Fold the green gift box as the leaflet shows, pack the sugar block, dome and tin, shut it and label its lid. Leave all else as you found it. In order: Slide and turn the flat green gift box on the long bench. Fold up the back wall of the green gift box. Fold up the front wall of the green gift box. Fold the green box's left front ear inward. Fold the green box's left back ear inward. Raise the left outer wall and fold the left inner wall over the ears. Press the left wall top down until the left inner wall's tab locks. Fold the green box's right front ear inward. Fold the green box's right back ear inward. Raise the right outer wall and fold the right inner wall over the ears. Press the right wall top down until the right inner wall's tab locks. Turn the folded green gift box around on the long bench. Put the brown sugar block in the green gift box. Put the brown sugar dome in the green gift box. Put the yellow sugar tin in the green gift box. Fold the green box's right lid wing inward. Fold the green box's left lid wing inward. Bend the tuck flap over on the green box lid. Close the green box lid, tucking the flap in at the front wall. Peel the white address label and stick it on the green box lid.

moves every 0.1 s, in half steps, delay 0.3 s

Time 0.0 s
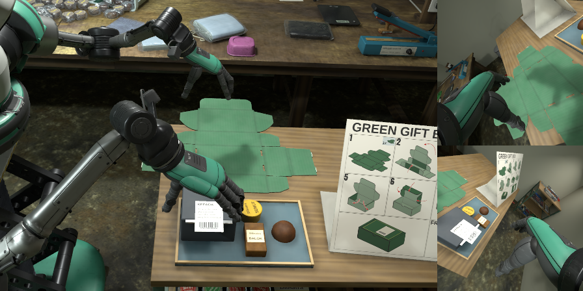C540 R499649385500600500600500506096t515488623i521606624m504606625r487607622l472604602e416643339 L501669505500600500400500494096t515512623i521394624m504394625r487393622l472396602e423663557

hold
L517514480
L546540450500502500500
L563556430
R501500498 L564560429500502500500
L555556437501502498500
L547556446501504498500
L538554456
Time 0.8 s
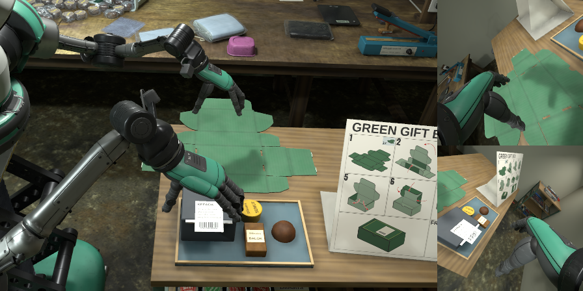C540 R499649385499600500600501506096t515488623i521606624m504606625r487607622l472604602e416643339 L510677495500600500400500495096t515512623i521394624m504394625r487393622l472396602e428665549

L530552465
L524552473
L520552477
L513546485
L504538493
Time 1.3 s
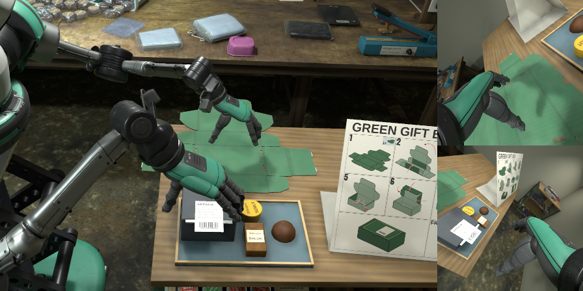C540 R499649385500600500600500506096t515488623i521606624m504606625r487607622l472604602e416643339 L521692483499600500400499497096t515512623i521394624m504394625r487393622l472396602e434667537

L500528497
L500520500
L500514500
hold
hold
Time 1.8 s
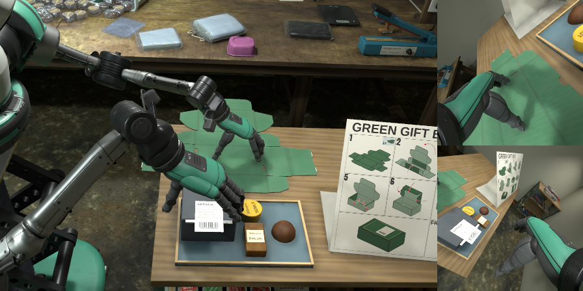C540 R499649385500600500600500506096t515488623i521606624m504606625r487607622l472604602e416643339 L523702480500600500400500497096t515512623i521394624m504394625r487393622l472396602e433670533

hold
L499510502499502502500
L499512502500502500500
Lm501499501
hold
hold
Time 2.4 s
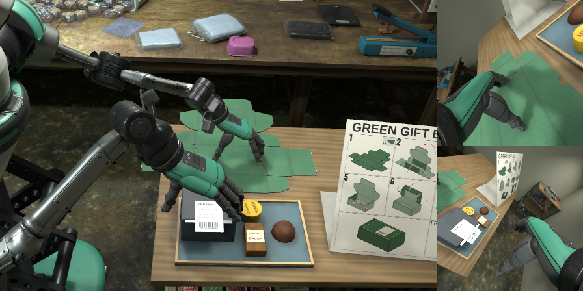C540 R499649385500600500600500506096t515488623i521606624m504606625r487607622l472604602e416643339 L523702480502600500400502498096t515512623i521394624m503394625r487393622l472396602e432671533

L496510507500508503500
L491510516500516503500e490498526
L487510521500520503500m502499501e487498536
L485510524500524503500t497499500
L483510525500526503500t496499500
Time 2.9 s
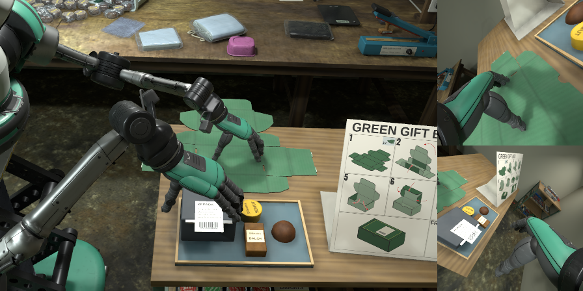C540 R499649384500600500600500506096t515488623i521606624m504606625r487607622l472604602e416643339 L523702480503600500400503501096t517512623i521394624m503393625r487393622l472396602e432671534

L482510530500528503500t495500500m500504501
L481510528499532502500t494500500
L478510528500534503500m500506501
L476510527500536503500t494500500
L478510526500536503500m500507500
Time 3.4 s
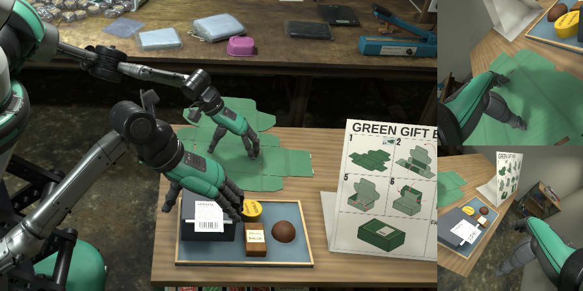C540 R499649384500600500600500506096t515488623i521606624m504606625r487607622l472604602e416643339 L519702486503600499403503523096t517512623i521394624m505389625r487393622l472396602e428671543

L476510524500538503500
L473510525500538503500m500507501
L473508522500538503500t498500500
L473508522500540503500
L474510520500540503500
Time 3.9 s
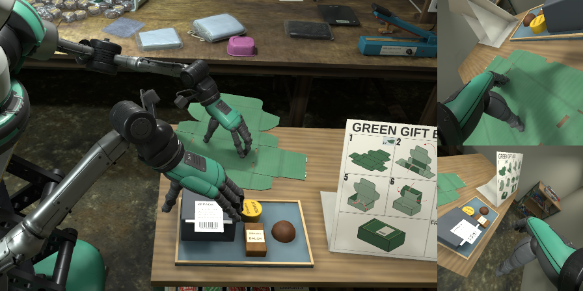C540 R499649385500600500600500506096t515488623i521606624m504606625r487607622l472604602e416643339 L514702491503600499415503552096t513512623i521394624m504393625r488393622l472396602e424670551

L474510517500540503500t500502499
L473510516500540503500
L471510515500540503500t500503499
L473510513500538503500t500503499m502503501
L472510510502538501500
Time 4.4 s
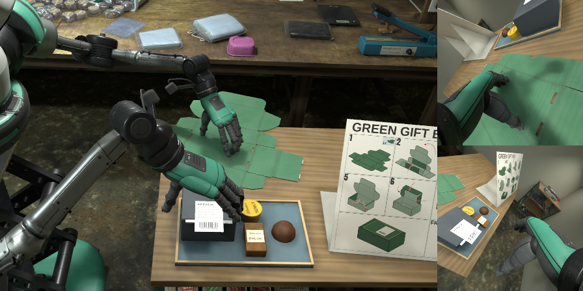C540 R499649385500600500600500506096t515488623i521606624m504606625r487607622l472604602e416643339 L508702496502600498437503577096t513510623i521394624m503395625r487393622l472396602e421668556

L474508509502536501500t501503499m502503501
L475510507502534504500
L476508506502534504500t502503499
L476508503502532504500m502503501
L477508502503530503500t502501500m502503501
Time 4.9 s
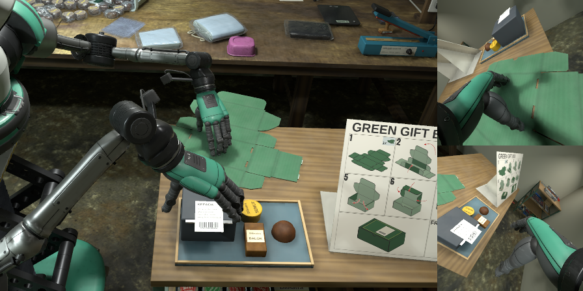C540 R499649385500600500600500506096t515488623i521606624m504606625r487607622l472604602e416643339 L502702498502600497464504593096t513512623i521394624m504394625r487393622l472396602e420668557

L480508501503526503500t502500500
L482508500503524503500t502498500
L484508500502520504500t502497501e505494497
L489508501503514503500t502496501
Lt502495502m503502501
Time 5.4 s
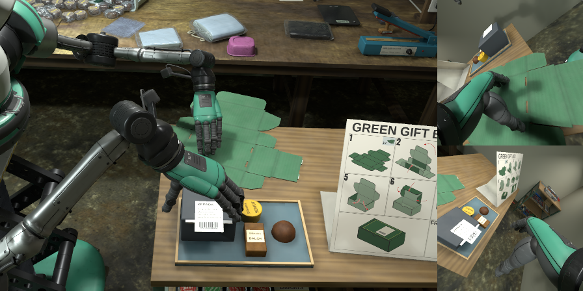C540 R499649385500600500600500506096t515488623i521606624m504606625r487607622l472604602e416643339 L497702498501600497488503599096t515513622i521394624m503394625r487393622l472396602e421667556

L494508500
Lt501495501
hold
hold
Lt501498500
Lm501503501
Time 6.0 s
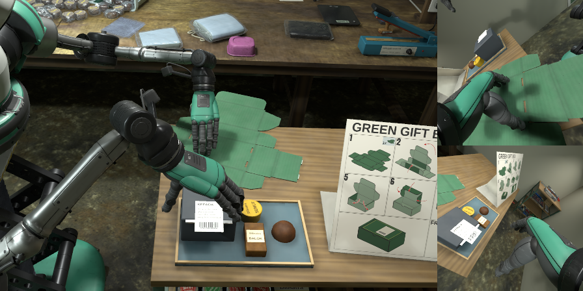C540 R499649385500600500600500506096t515488623i521606624m504606625r487607622l472604602e416643339 L496702498501600497495503600096t516511623i521394624m505394625r487393622l472396602e422666556

Lt500499500
Lm500502501
Lm500502501
hold
hold
Lm500501501
hold
hold
hold
Lm500501501
hold
Lm499501500
hold
L499510502502500501500m499500500
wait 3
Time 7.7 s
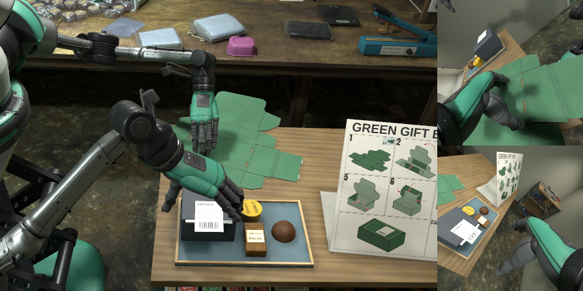C540 R499649385500600500600500506096t515488623i521606624m504606625r487607622l472604602e416643339 L496702498501600497496503600096t515510623i521394624m504394625r487393622l472396602e422666556

hold
hold
hold
hold
hold
hold
hold
hold
hold
Lm500500501
hold
hold
Lm499499500
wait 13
Lt501498500
hold
hold
hold
hold
hold
hold
hold
hold
hold
hold
Lm499500501
hold
Lt502499501
hold
hold
hold
Lm499500500
hold
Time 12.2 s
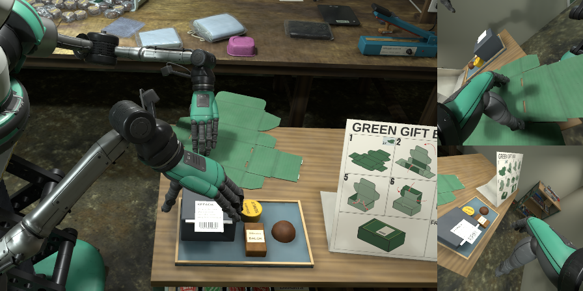C540 R499649385500600500600500506096t515488623i521606624m504606625r487607622l472604602e416643339 L496702498501600497496503600096t516510623i521394624m504394626r487393622l472396602e422666556

L500500500502498501500
L499478502502492501500
L497460503498480499500t501499500
L493460508494464495500t499502500m501500500
L488476516492450493500t498503500
L482484527492444493500t498503500
L478484534492444493500
L473486540492446493500
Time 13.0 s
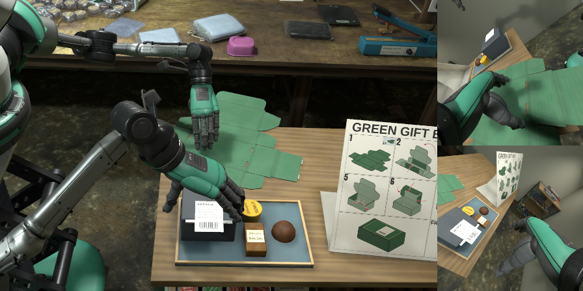C540 R499649385499600500600501506096t515488623i521606624m504606625r487607622l472604602e416643339 L495696499502600496482504598096t517509623i521394624m503394626r487393622l472396602e419666560

L468488549492446493500
L463490558494444495500
L456492565494444495500e408428558
L453492573494446492500
L450494579494446492500
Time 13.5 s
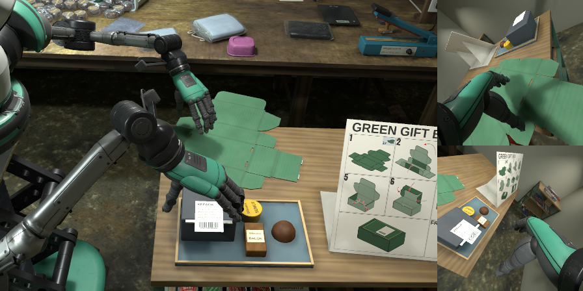C540 R499649385499600500600501506096t515488623i521606624m504606625r487607622l472604602e416643339 L490693508512599493438513577096t515512623i521394624m504394626r487393622l472396602e400663574

L448494582492446493500
L442496588494448495500e433326500
L436496598494448495500e425360483
L444496592492452493500e425416480
L466498555494470498500
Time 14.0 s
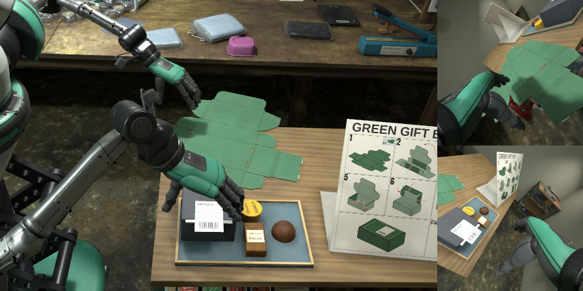C540 R499649385500600500600500506096t515488623i521606624m504606625r487607622l472604602e416643339 L478691527522597495410522537096t515512623i521394624m504394626r487393622l472396602e376632586

hold
hold
hold
hold
hold
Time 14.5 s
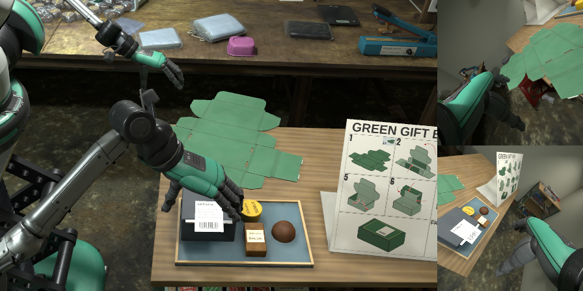C540 R499649385500600500600500506096t515488623i521606624m504606625r487607622l472604602e416643339 L467690544526597497404526507096t515512623i521394624m504394626r487393622l472396602e363612582

Rt511507502i500505498m500502500
Rt543532499i502515493m500510498r500506498l499501499
Rt559563483i504530481m500524494r498514495l496506496
Rt543584463i505528479m500538483r496527485l492513490
Rt499584453i504522479m501534480r496529481l491515487
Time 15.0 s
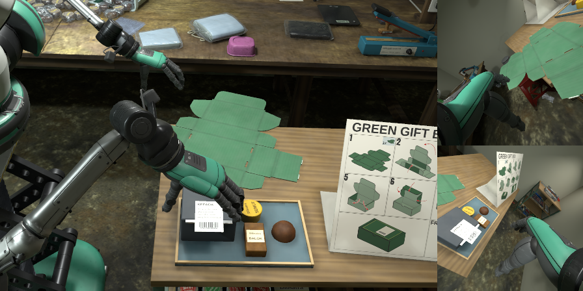C540 R499649385500600500600500506096t518489624i521607624m504607625r487607622l472604602e416643339 L467690544526597498404526507096t515512623i521394624m504394626r487393622l472396602e364612582

Rt482553468i502512487m501516488r497520485l492512488
Rt482525485i501506493m500507492r499510491
Rt491509494r499504495
Rt494504498i500500499
Ri500500499l499503496 B499503498
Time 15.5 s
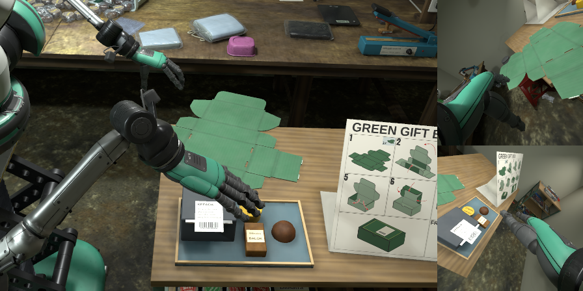C540 R499649385500600500600500506036t566595580i526641600m505650606r483641602l463617592e416643339 L467690544526597498404526507096t515512623i521394624m504394626r487393622l472396602e364612582

Ri500500499 B498509493
Ri500504495 B496517486
B494525479
B493532473
L499500504 B492538468
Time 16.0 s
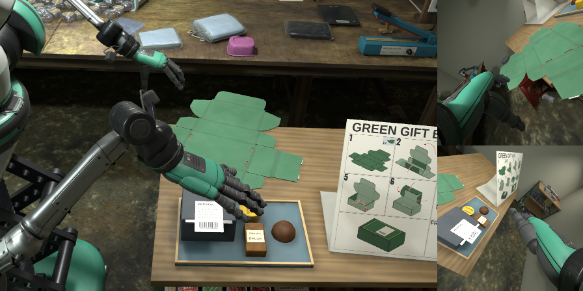C540 R498649384499600500600501506027t556604574i526639602m504653602r482645597l460619590e415643340 L467690544525597498404525508096t515512623i521394624m504394626r487393622l472396602e364612584

B491544463
B490548459
B489552457
B488554455
B488556453
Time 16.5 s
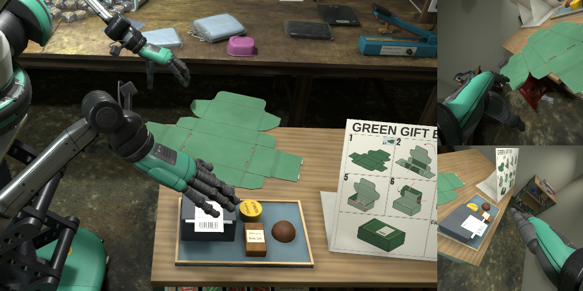C540 R486649388500600500600500496028t556604574i526641600m504653602r482645597l460619590e398643352 L471690550525597495405526518096t515512623i521394624m504394626r487393622l472396602e373612600

B489556453
B489555454
B489553455
B490550458
B490546462
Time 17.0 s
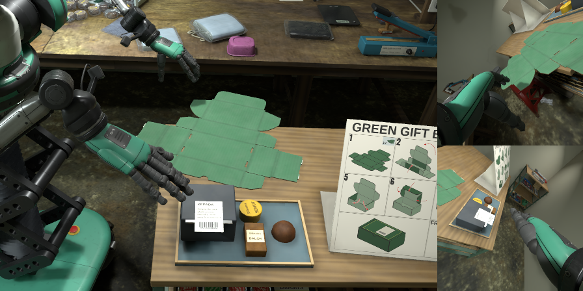C540 R466649398500600500598500479028t556604574i526641600m504653602r482645597l460619590e374643376 L479690559524597491409526533096t515512623i521394624m504394626r487393622l472396602e390612624

B491540466
B492534471
B494528477
B495520483
B497512489
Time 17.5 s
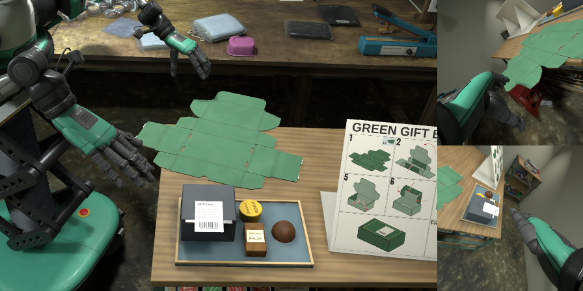C540 R451649408500600500594500465028t556604574i526641600m504653602r482645597l460619590e356643400 L487691566522597487415526546096t515512623i521394624m504394626r487393622l472396602e408612643

hold
hold
hold
hold
hold
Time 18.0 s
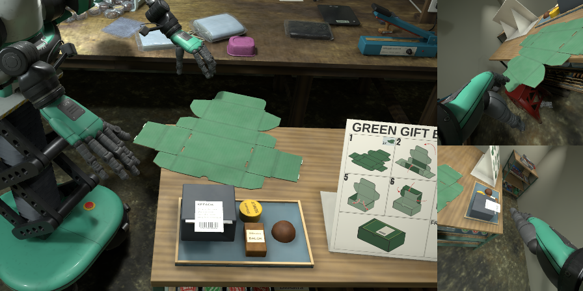C540 R445649413500600500592500460028t556604574i526641600m504653602r482645597l460619590e351643409 L490690569522597486418526551096t515512623i521394624m504394626r487393622l472396602e416612650

hold
hold
hold
hold
R500502506503500500500
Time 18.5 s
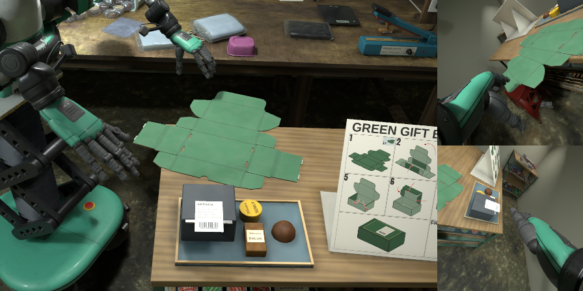C540 R445649412499600500592500460028t556604574i526641600m504653602r482645597l460619590e351643409 L490690568522597486418526550096t515512623i521394624m504394626r487393622l472396602e416612650

R506508518508500499500
R511518533517498499500
R515526547527498500500e504504501
R517534565537500500500e502506501
R519536582547502501500e506510502
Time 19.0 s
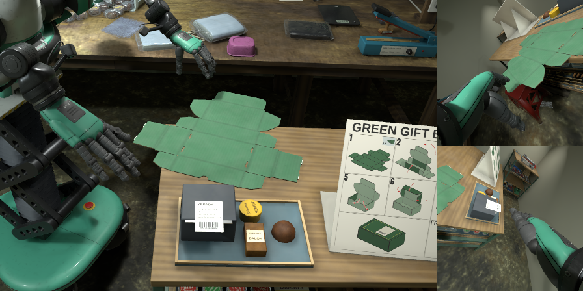C540 R446650414500600503592501460028t556604574i526641600m504653602r482645597l460619590e351644409 L490690568522597486418526551096t515512623i521394624m504394626r487393622l472396602e416612650

R517540599557502505500e507514504
R514538612566506510500e507516504
R509534624575510515500e507518504
R505526631584514522500e509522505
R500514635592518532500e510524506
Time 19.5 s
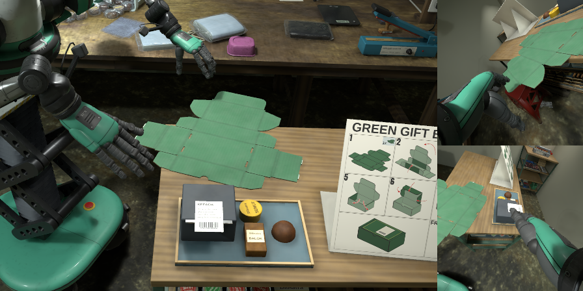C540 R450658434499593537591516463028t556604574i526641600m504653602r482645597l460619590e352646410 L490690568522597486418526551096t515512623i521394624m504394626r487393622l472396602e416612650

R497502632598522543500e509526508
R496490624602526557500e508528509
R499480611605528568500e508528509
R509470593608530578500e506528511
R526462568610532587500e509530511
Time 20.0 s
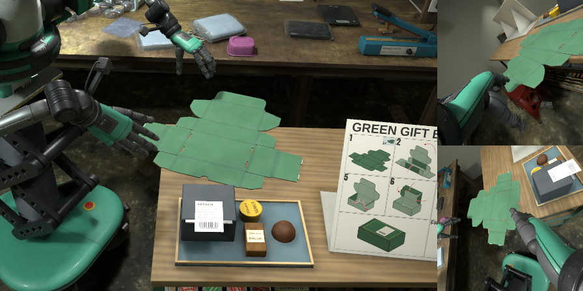C540 R451662469492540591577560480028t556604574i526641600m504653602r482645597l460619590e355652411 L490690568522597486418526551096t515512623i521394624m504394626r487393622l472396602e416612650

R552450537610536590500e514526512
R580448503609540592500e516522512
R603450470609544592500e522518511
R614466445607546593500e525514511
R614492430606544595500e528512511
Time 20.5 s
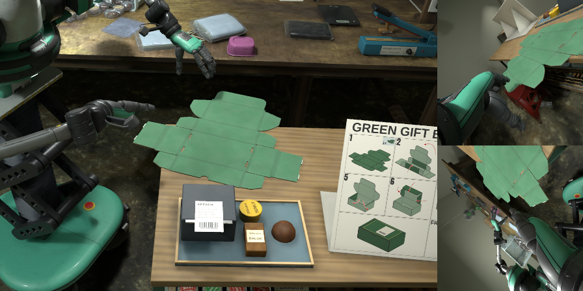C540 R457650490526451583522587544028t556604574i526641600m504653602r482645597l460619590e358659414 L490691568522597486418526550096t515512623i521394624m504394626r487393622l472396602e416612650

R605522427606542595500e528510511
R588556436605538596500
R567582450599534597500
R546598468594530593500
R527604487587528589500
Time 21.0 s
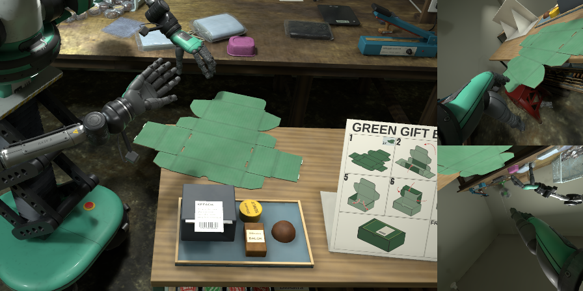C540 R488645474591459506502520598028t556604574i526641600m504653602r482645597l460619590e365662417 L490690568522597486418526550096t515512623i521394624m504394626r487393622l472396602e416612650

R509606502580524585500
R493600515571522580500
R479590524562520575500
R470576532553518567500
R465562534545516561500
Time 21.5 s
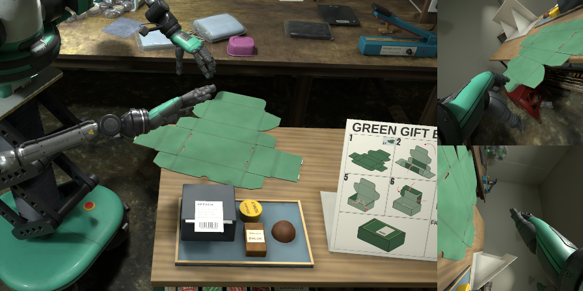C540 R498674467586547481541457581028t556604574i526641600m504653602r482645597l460619590e371664420 L490690568522597486418526551096t515512623i521394624m504394626r487393622l472396602e416612650

R465552534536512553500
R469538529529510543500
R475526523521508534500
R480516517514504523500
R489508509508502512500
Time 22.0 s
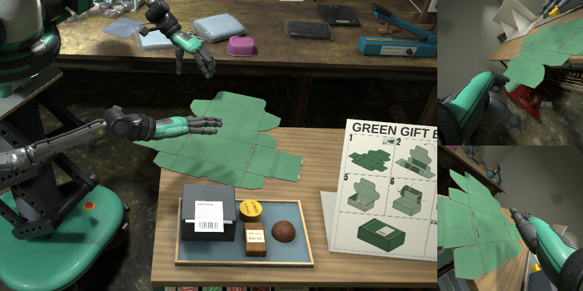C540 R489695475542591503577462551028t556604574i526641600m504653602r482645597l460619590e375665422 L490690568522597486418526551096t515512623i521394624m504394626r487393622l472396602e416612650

R495504503
hold
R500498500500500500500
hold
R500502500 L499504502
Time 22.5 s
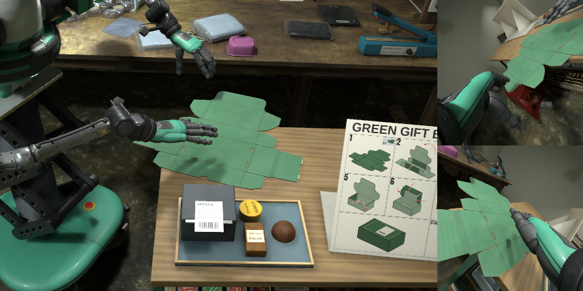C540 R484700480525596513586472543028t556604574i526641600m504653602r482645597l460619590e377666423 L490690568522597486418526551096t515512623i521394624m504394626r487393622l472396602e416612650

R499526502 L493524505500504500500
R497548503 L488546508500508500500
R497554503 L488558508500508500500
R499546502500502500500 L492554506500508500500
R499538502 L496550505500508500500
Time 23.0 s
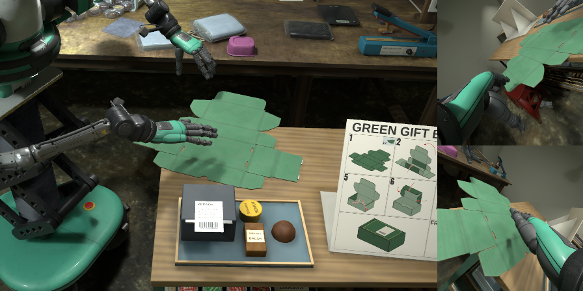C540 R484701480525596513586472543028t556604574i526641600m504653602r482645597l460619590e376667423 L490692569522597486418526551096t515512623i521394624m504394626r487393622l472396602e416613650

R500532500 L499544504500508500500
R500526500 L506540502500506500500
R500520500 L509534502500506500500
L506520500
R500502500
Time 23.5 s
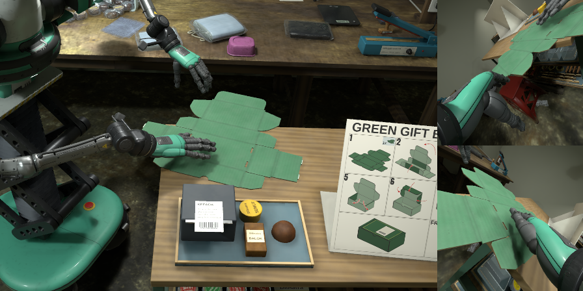C540 R483713480525596513586472542028t556604574i526641600m504653602r482645597l460619590e375671426 L488706570521597485422526557096t515512623i521394624m504394626r487393622l472396602e418620651

hold
hold
hold
R500500500
R500506500
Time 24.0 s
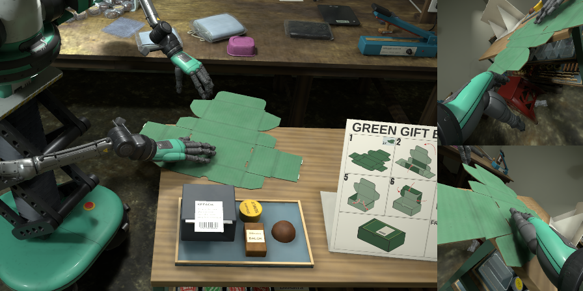C540 R483716480525596513586472542028t556604574i526641600m504653602r482645597l460619590e375672426 L489711570520597484424526559096t515512623i521394624m504394626r487393622l472396602e420624650

R500512500
R500512500
R500508500
R498508499
R498506499499500502500i501502497
Ri501502497m500499501
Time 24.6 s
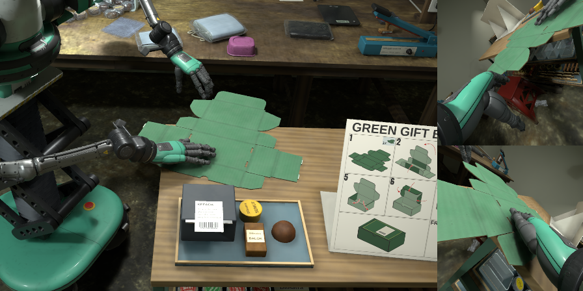C540 R483717480525596513586472543029t556604574i526641600m504653602r482645597l460619590e375672427 L489711570520597484424526559096t515512623i521394624m504394626r487393622l472396602e420624650

Ri501502497
Ri501502496m500499502
Ri501502496
Ri501501496 L501500498
R500504500 L508498497
R500506503i500500498 L517496496
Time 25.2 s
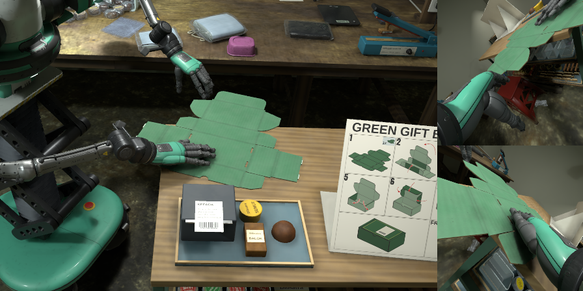C540 R483718480526596512586471543030t556604574i527643598m504654601r482645597l460619590e375673427 L489711570520597484424526559096t515512623i521394624m504394626r487393622l472396602e420624650

R498504509i499500501l500503497 L528498501
R495504515m501498502 L534498506501502498500
R494502519i500499502l500503497 L539500513501504498500
R492502522m502497503r501499501l500502497 L541500514500506500500
R489502525m502497504 L545500512500506500500
